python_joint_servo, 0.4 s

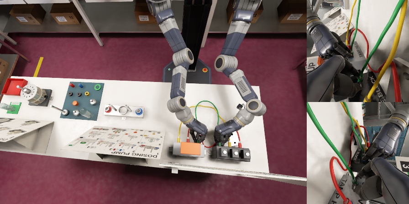R joints -29 60 42 51 8 -64 -115, 721 14 923, 72 0 -70, 0 100 0, 0, tips 16 39 123, 16 60 126, 7 45 63, -10 43 56, -22 42 51. L joints -11 53 32 57 27 -73 -126, 723 129 921, 77 -2 -63, 2 100 -1, 0, tips 14 -40 124, 16 -61 126, 7 -45 62, -10 -43 56, -22 -42 51. Torso joints 550. Base. Camera 826 -109 1810, -32 -13 -94, -9 99 -10
right.servo_j([-0.514, 1.045, 0.740, 0.889, 0.137, -1.120, -2.007])
right.gripper.move(0.000)
right.move_thumb(0.016, 0.039, 0.123)
right.move_index(0.016, 0.060, 0.126)
right.move_middle(0.007, 0.045, 0.063)
right.move_ring(-0.010, 0.043, 0.056)
right.move_little(-0.022, 0.042, 0.051)
left.servo_j([-0.186, 0.918, 0.550, 0.990, 0.471, -1.283, -2.207])
left.gripper.move(0.000)
left.move_thumb(0.014, -0.040, 0.124)
left.move_index(0.016, -0.061, 0.126)
left.move_middle(0.007, -0.045, 0.062)
left.move_ring(-0.010, -0.043, 0.056)
left.move_little(-0.022, -0.042, 0.051)
torso.move(0.550)
base.move(0.000, 0.000, 0.000)

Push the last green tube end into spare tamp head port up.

right.servo_j([-0.521, 1.034, 0.741, 0.911, 0.137, -1.118, -2.003])
right.gripper.move(0.003)
right.move_thumb(0.016, 0.036, 0.123)
right.move_index(0.016, 0.064, 0.126)
right.move_ring(-0.011, 0.044, 0.055)
right.move_little(-0.021, 0.042, 0.051)
left.servo_j([-0.190, 0.908, 0.552, 1.008, 0.473, -1.277, -2.205])
left.gripper.move(0.002)
left.move_thumb(0.015, -0.037, 0.124)
left.move_index(0.016, -0.064, 0.126)
left.move_little(-0.021, -0.041, 0.051)
